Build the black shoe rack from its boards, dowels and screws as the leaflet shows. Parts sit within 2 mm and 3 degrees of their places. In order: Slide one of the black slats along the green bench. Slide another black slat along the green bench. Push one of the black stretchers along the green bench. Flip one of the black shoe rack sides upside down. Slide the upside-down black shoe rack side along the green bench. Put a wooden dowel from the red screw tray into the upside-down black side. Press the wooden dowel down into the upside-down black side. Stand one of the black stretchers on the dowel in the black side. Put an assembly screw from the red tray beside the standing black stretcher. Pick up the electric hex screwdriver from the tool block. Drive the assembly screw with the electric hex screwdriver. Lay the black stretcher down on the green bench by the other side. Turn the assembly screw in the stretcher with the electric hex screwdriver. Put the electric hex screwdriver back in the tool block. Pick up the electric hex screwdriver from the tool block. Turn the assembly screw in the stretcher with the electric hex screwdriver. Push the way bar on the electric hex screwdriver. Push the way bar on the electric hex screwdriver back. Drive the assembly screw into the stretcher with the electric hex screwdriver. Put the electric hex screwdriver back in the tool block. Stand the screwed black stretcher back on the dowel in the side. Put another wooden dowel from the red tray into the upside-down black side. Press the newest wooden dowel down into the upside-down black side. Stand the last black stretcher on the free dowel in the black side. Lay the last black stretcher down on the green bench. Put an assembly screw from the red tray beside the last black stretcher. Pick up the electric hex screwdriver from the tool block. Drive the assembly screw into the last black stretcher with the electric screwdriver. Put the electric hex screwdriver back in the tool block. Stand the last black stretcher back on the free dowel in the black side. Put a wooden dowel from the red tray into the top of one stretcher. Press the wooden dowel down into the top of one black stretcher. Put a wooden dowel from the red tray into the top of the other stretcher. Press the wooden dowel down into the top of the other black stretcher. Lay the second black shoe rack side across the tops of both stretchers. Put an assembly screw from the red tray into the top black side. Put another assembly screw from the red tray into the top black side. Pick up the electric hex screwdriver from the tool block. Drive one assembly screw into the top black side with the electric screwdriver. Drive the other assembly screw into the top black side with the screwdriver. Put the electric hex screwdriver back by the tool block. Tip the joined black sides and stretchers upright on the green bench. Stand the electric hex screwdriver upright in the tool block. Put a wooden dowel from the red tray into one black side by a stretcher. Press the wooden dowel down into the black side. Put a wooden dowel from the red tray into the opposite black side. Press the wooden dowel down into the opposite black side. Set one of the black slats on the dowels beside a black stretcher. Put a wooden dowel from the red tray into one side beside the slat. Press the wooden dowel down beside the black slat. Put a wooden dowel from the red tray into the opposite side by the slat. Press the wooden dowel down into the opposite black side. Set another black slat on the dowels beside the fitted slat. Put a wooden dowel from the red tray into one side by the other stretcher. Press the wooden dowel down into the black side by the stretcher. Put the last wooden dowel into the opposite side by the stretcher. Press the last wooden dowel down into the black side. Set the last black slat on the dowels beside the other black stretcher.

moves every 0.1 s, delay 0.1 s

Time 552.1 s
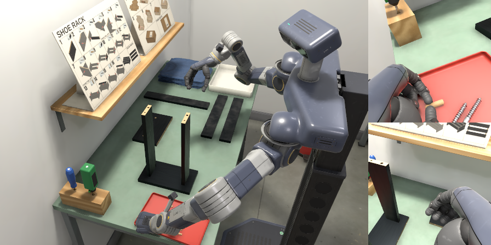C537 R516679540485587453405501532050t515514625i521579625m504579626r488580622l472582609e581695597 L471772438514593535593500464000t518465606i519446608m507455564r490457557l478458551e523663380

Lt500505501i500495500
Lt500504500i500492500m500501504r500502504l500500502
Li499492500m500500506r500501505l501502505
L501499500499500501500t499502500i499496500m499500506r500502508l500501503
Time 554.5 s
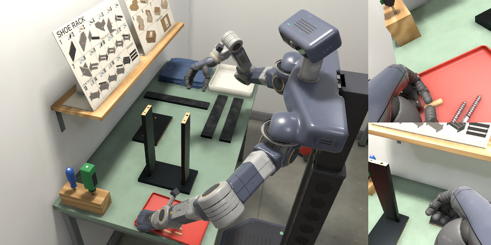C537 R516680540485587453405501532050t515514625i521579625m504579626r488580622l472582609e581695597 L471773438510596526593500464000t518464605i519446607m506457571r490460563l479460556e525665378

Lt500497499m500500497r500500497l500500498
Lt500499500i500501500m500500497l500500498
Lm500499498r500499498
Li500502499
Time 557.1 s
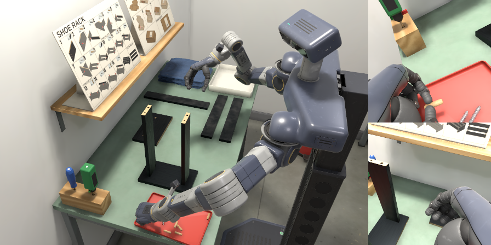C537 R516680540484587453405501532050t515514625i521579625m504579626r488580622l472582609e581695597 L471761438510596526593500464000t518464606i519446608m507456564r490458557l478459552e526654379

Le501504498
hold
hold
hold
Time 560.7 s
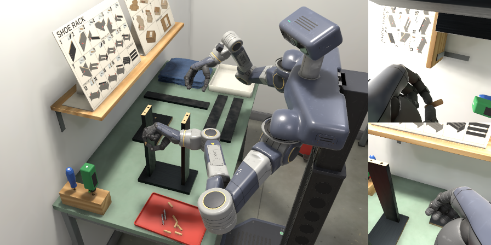C537 R516680540484587453405501532050t515514625i521579625m504579626r488580622l472582609e581694596 L467688464415546474551557436000t518464606i519446608m507455563r490457556l478458551e522672381

L507467517481503499500
L506469519481503498500
L505472522482503498500e486472526
L503481532483503498500t501495498i501505497e480485537
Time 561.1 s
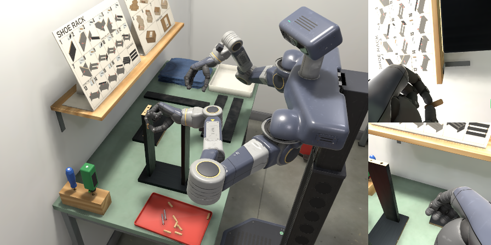C537 R516680540484587453405501532050t515514625i521579625m504579626r488580622l472582609e582694597 L469673471415539465549535420000t518464606i519446608m507455563r490457556l478458551e515654391

L500492542483503498500t501494497i501506496
L497504549485503498500t501495498i501505497m500500499
L495512551489502499500t500496499i500504498
L495514546491502500500t500495498i501505497e488500551
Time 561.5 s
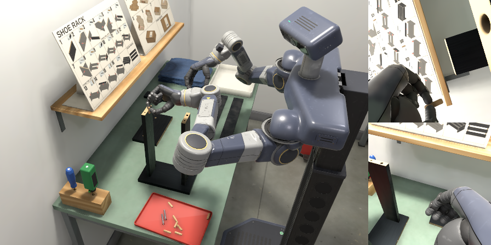C537 R516680540485587453405501532050t515514625i521579625m504579626r488580622l472582609e582694597 L469669489414533460546512412000t518464606i519446608m507455563r490457556l478458551e506648411

L496512539492502500500e493500542
L498508528495501499500t501494497i502507496e496502529
L499506517497501499500t501493496i502508495e498504518
L500503507i501507496e499503507
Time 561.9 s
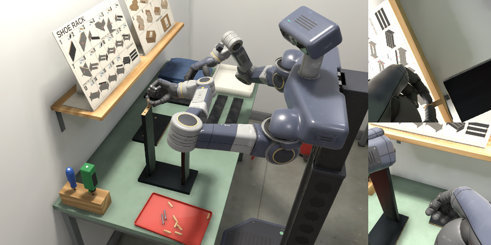C537 R516680541484587453405501532050t515514625i521579625m504579626r488580622l472582609e582694597 L467674507414528457545501410000t518464606i519446608m507455562r490457556l478458551e503648430

Lt500496498i499504497e500500502
hold
Lm500500501
hold
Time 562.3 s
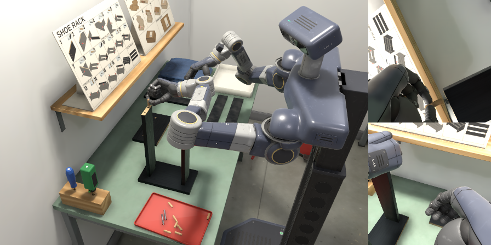C537 R516679541484587453405501532050t515514625i521579625m504579626r488580622l472582609e582694596 L466675509414528458544500410000t518464606i519446608m507455562r490457556l478458551e502648432

hold
hold
hold
L501499498
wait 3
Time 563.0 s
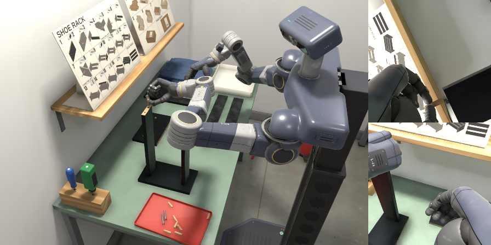C537 R516680541484587453405501532050t515514625i521579625m504579626r488580622l472582609e582694596 L466675508414528458544500410000t518464606i519446608m507455563r490457556l478458551e502648432

L500502499501500501500
L499503498502500502500
hold
L501500498
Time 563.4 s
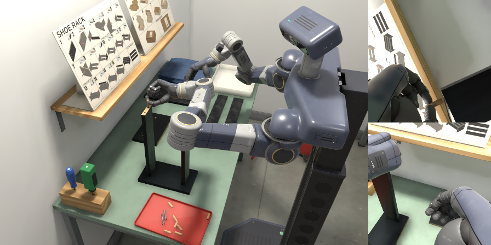C537 R516680541484587453405501532050t515514625i521579625m504579626r488580622l472582609e582694596 L466676508413528458544502410000t518464606i519446608m507455563r490457556l478458551e502649432

hold
L501500499
hold
L501500499501500500500
L501501499502500500500
L501503499502500500500
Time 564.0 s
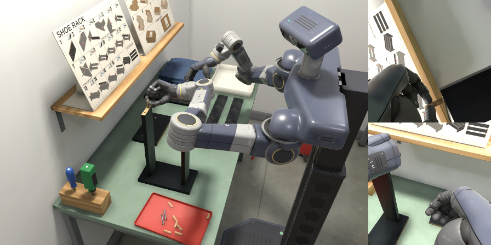C537 R516680541484587453405501532050t515514625i521579625m504579626r488580622l472582609e582694596 L466676508413528459544503410000t518464606i519446608m507455563r490457556l478458551e502649431

L501504499
L501504499
L501504499
Li501505497
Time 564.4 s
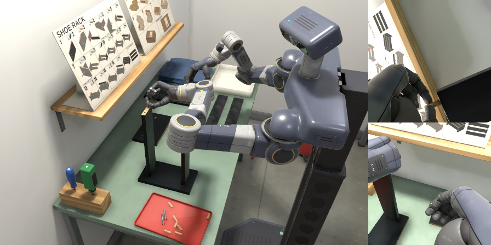C537 R516680541484587453405501532050t515514625i521579625m504579626r488580622l472582609e582694596 L466678508413528459544504410000t517464606i519446608m507455563r490457556l478458551e502651431

Lt501495498i501506497
Li501507496
Lt502493497i502508495
L501500499t502492496m500500499
hold
L501500499
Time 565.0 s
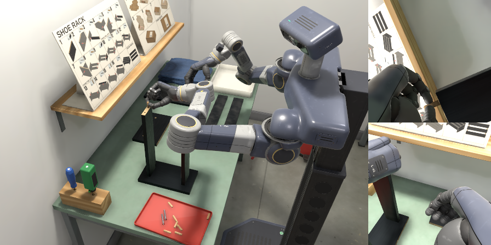C537 R516680541484587453405501532050t515514625i521579625m504579626r488580622l472582609e582694596 L466678508413528459544504410000t517463606i520446608m507455563r490457556l478458551e502651431

hold
L501499499
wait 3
Lt501493496
Lt501497499i500504498
Lt500501500i500499500
Lt500502500i500498500
Lt500503500i500497500
Lt500504500i500496500
Lt500505500i499493500m500501503r500501502l501501502
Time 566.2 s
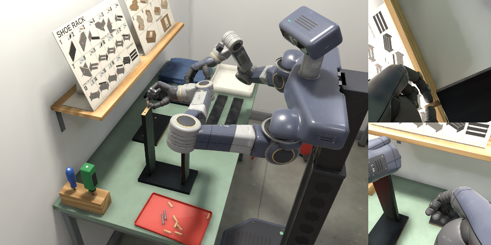C537 R516680541484587453405501532050t515514625i521579625m504579626r488580622l472582609e582694596 L466678508413528459544504410000t518465606i520444608m507455562r490457556l478458551e502651431

Lt500502500i498494500m500502507r500503504l500501503
Lm500502508r500502506l501502506
Lm500501507r500501504l500501503
Lm500499505
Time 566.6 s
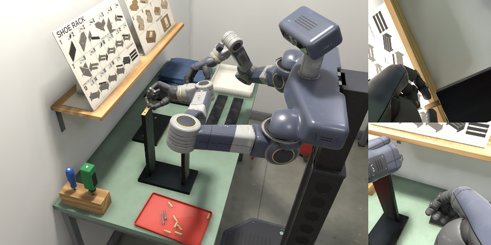C537 R516680541484587453405501532050t515514625i521579625m504579626r488580622l472582609e582694596 L466678508413529459544504410006t518469606i519438608m507457569r490460560l478460554e502651431

Lr500500502l500500502
hold
Lr500500502
Lm500500501r500500502l501500501
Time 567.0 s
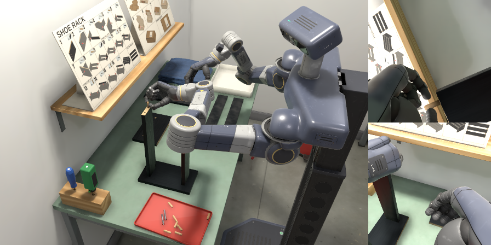C537 R516680541484587453405501532050t515514625i521579625m504579626r488580622l472582609e582694596 L466678508413529459544504410007t518468606i518437608m507456573r490460563l478460557e502651431

L501498499r500500502l501500501
L501495499r500500502
L501491498501500500500i499500499
L501488498501500499500l500501501
L502490495502500495500
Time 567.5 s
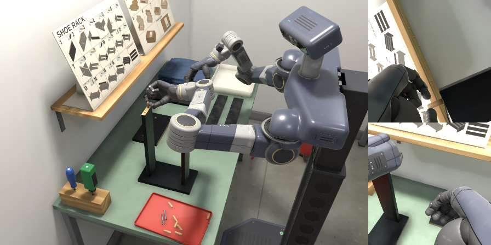C537 R516680541484587453405501532050t515514625i521579625m504579626r488580622l472582609e582694596 L466676508413529459544504410007t518468606i518437608m507456574r490460566l479460559e502650431

L503494490505500490500
L503496488506500488500
L503497488506500489500
L503499490504500491500
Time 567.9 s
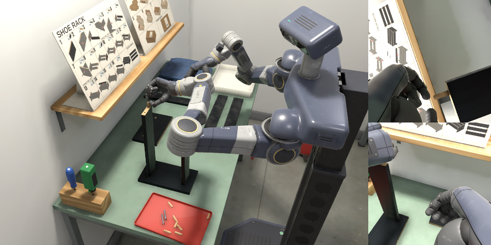C537 R516680541484587453405501532050t515514625i521579625m504579626r488580622l472582609e582694596 L467674505418542461544504410007t518468606i518437607m507456574r490460566l478461560e503650425

L502500494503500493500
L501499497502500496500
L501499498
hold
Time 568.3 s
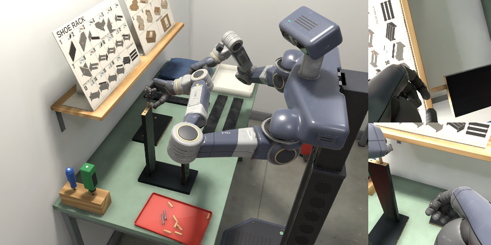C537 R516680540484587453405501532050t515514625i521579625m504579626r488580622l472582609e582694596 L467674502423552464544504411007t518468606i518437607m507456574r490460566l478461560e503651421

hold
hold
L501501499
L501504499
L501506499
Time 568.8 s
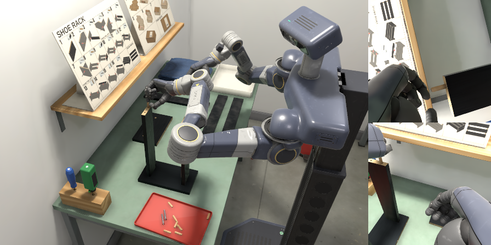C537 R516680540484587453405501532050t515514625i521579625m504579626r488580622l472582609e582694596 L467674502423552464545504411007t518468606i518437607m507456574r490460566l478461560e503651421

L501506499
L501506499
L501508500i500500501
L501510500
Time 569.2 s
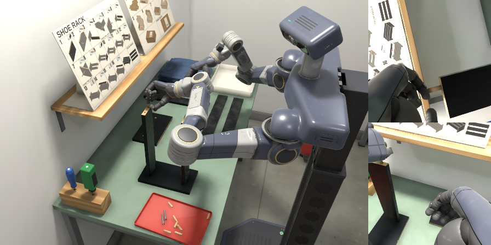C537 R516679540484587453405501532050t515514625i521579625m504579626r488580622l472582609e582694596 L467676502422552464545505411007t518468606i518437607m507456574r490460566l478461560e503653421

L501511500
L500513499
L500515499
L500516500
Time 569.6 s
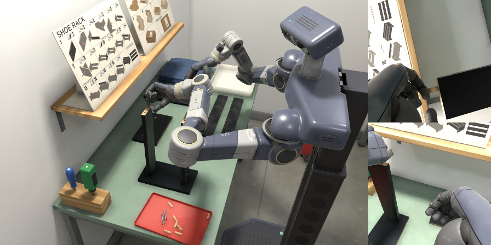C537 R516679540484587453405501532050t515514625i521579625m504579626r488580622l472582609e582694596 L468678502422552465545506411007t518468606i518437607m507456574r490460566l478461560e503654421

L500516500i500500502
L500517500
L500519500
L500519500
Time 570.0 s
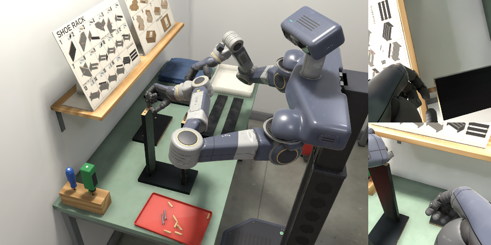C537 R517679540484587453405501532050t515514625i521579625m504579626r488580622l472582609e582694596 L468679502422551465545508411007t518468606i518437607m507456574r490460566l478461560e502656421

L500519500
L500519500i500500503
L500520500
L500520500
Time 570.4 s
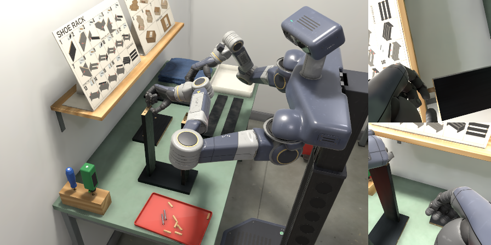C537 R517679540484587453405500532050t515514625i521579625m504579626r488580622l472582609e582694596 L468679502421551465545509411007t518468606i518437607m507456574r490460566l478461560e502657420

L500521500
hold
hold
L499521500
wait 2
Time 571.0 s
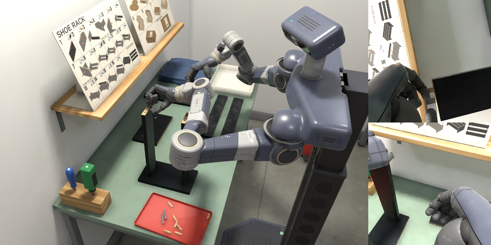C537 R517679540484587453405500532050t515514625i521579625m504579626r488580622l472582609e582694596 L468680502421551466545509411007t518468606i518437608m507456574r490460566l478461560e502657420

hold
hold
L499522500
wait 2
L499522500
hold
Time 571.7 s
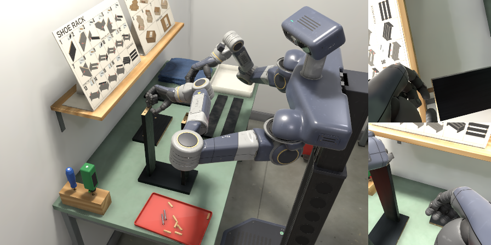C537 R517679540484587453405500532050t515514625i521579625m504579626r488580622l472582609e582694596 L468680502421551466545509411007t518468606i518437608m507456574r490460566l478461560e502657420

hold
L499523500
Li500501502
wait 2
L498511500
L498498500i500502502
L500481501
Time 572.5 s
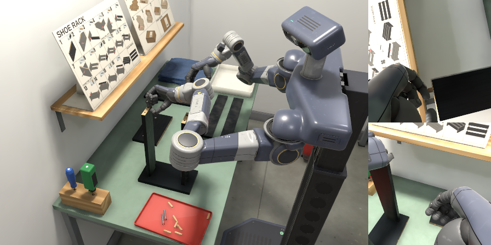C537 R517679540484587453405500532050t515514625i521579625m504579626r488580622l472582609e582694596 L468680502422552466545508411007t518468606i518437608m507456574r490460566l478461560e502657420

L506463502e502477508
L513459502i500500499e503475510
L515465500500499500500i500499498e503480509
L505475488503496499500e503489496
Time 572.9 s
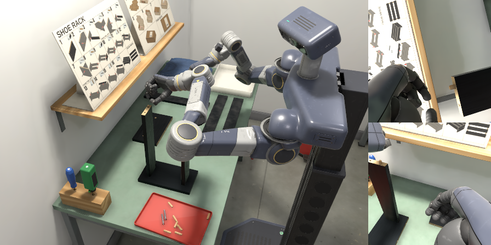C537 R516680541485587453405501532050t515514625i521579625m504579626r488580622l472582609e582694597 L469668503423552464545504411006t518468606i518439610m507456574r490460566l478461560e503649423

L493483475506493498500
L489491465509490497500
L491498461511488496500
L498511466512487496500
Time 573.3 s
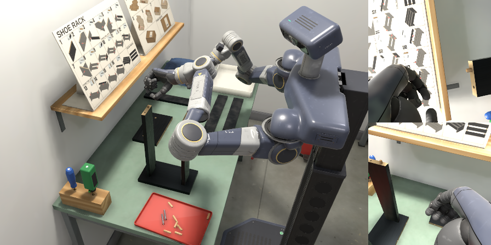C537 R516679541484587453405501532050t515514625i521579625m504579626r488580622l472582609e582694597 L469660494428558461553510416007t518468606i518438608m507456574r490460566l478461560e505647417

L506525474513487496500e502519483
L510534479512487496500e501523488
L510537481512487496500e501526489
L510537481512487496500e502527488
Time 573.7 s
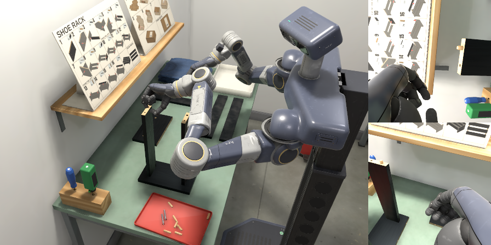C537 R516679540484587453405501532050t515514625i521579625m504579626r488580622l472582609e582694596 L470670481440570461569521431007t518468606i518438608m507456574r490460566l478461560e506656408

Re499501499 L511537480512487496500e504527489
L511537479512487496500e506530488
L511537479512487495500e508531487
L511537480512487495500e511532487
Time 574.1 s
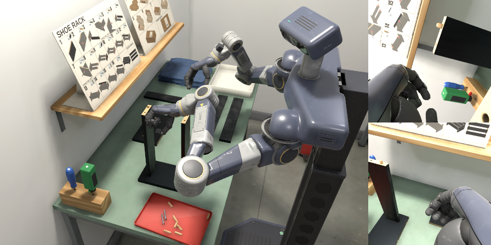C537 R516680540485587453405501532050t515514625i521579625m504579626r488580622l472582609e581694596 L474687473452580464582527451007t518468606i518438608m507456574r490460566l478461560e508668403

L511537480512487496500e514531486
L511537480512487496500e517531484
L511538480512487495500e520532484
L511537480512487495500e524533483
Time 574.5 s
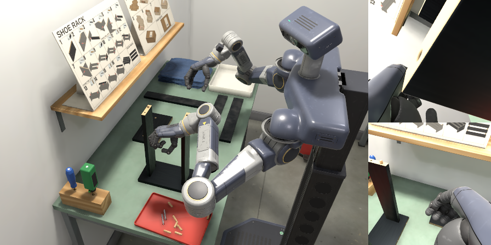C537 R516680540485587453405501532050t515514625i521579625m504579626r488580622l472582609e582694596 L479704465464589472592529474007t518468606i518438608m507456574r490460566l478461560e514682395

L511537479512487496500e528531482
L511537479512487496500e531528481
L511537479512487496500e535527482
L511537479512487495500e539525483
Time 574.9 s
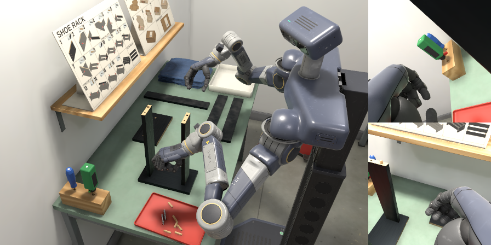C537 R516680540485587453405501532050t515514625i521579625m504579626r488580622l472582609e582694596 L484721456475595484597525498007t518468606i518438608m507456574r490460566l478461560e526696387

L511538479512487495500e542522484
L511538479512487496500e544519485
L512538479512487496500e545515486
L512538479512487496500e544511488
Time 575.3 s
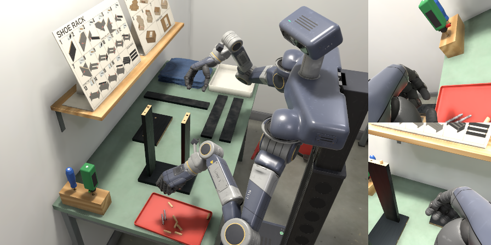C537 R516679540485587453405501532050t515514625i521579625m504579626r488580622l472582609e582694596 L489738447483599498596517521007t518468606i518438608m507456574r490460566l478461560e545706379

L511537479512488496500
L510533481511489496500
L509528484509490496500e524497493
L507521489507493497500e511491492
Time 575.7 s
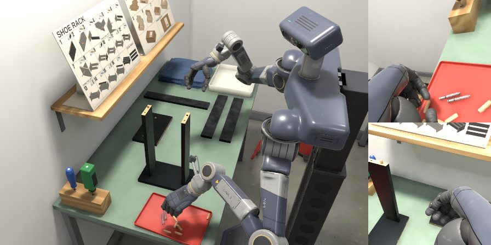C537 R516679540485587453405501532050t515514625i521579625m504579626r488580622l472582609e582694596 L494754439489598513591505541007t518468606i518438608m507456574r490460566l478461560e564710375

L505514492504495498500e505492493
L503506496502497499500e501496497
hold
hold
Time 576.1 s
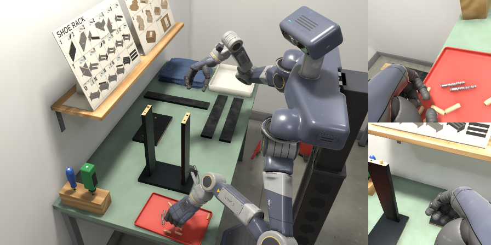C537 R516679540485587453405501532050t515514625i521579625m504579626r488580622l472582609e582694596 L496761436490598520587499548007t518468606i518438608m507456574r490460566l478461560e567707372

L501500500
hold
L501501501
L500504502501501501500e495498499
L499509504e490495498
